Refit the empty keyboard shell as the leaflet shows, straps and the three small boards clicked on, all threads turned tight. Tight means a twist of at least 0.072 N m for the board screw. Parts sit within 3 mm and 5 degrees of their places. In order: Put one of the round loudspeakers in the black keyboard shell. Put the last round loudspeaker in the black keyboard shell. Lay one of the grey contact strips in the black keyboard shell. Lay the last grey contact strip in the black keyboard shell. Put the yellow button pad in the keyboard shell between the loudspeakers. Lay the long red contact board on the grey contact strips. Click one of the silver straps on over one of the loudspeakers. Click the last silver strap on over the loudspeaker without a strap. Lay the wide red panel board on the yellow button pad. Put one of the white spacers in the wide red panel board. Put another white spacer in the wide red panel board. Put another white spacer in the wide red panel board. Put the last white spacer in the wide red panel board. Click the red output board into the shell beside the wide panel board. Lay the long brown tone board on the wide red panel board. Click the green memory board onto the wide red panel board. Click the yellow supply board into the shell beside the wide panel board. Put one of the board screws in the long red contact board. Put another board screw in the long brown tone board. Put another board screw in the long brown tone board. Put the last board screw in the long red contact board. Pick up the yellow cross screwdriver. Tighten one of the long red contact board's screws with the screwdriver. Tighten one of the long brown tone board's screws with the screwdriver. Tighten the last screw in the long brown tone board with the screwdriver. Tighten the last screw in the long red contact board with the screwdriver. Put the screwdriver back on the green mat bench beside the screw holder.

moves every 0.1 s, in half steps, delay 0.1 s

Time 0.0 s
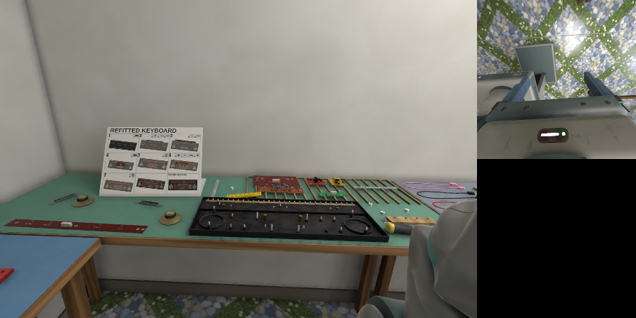C518 R601556316500600500600500497110e540455267

hold
B503500502
B512500508
B525500518
B538501528
B548502536
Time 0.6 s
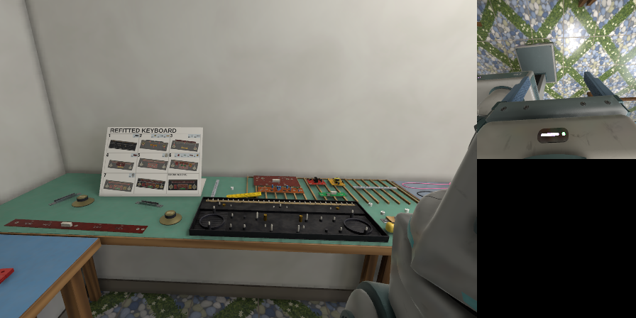C518 R598556327500600500600500501110e540455275

B557502541
R498500502 B564503544
B569503547
B570503549
B570503547
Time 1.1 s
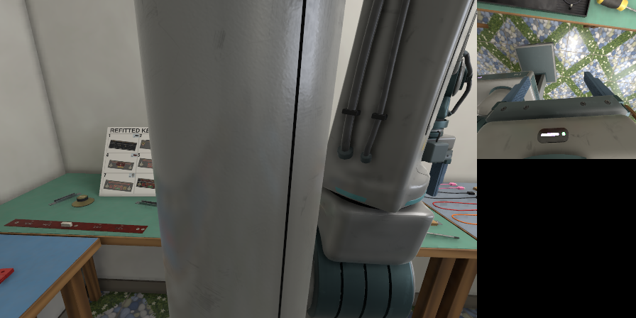C518 R585556368500600499599500517110e535455307

B567503546
B561503543
B553502537
B543501529
B532501521
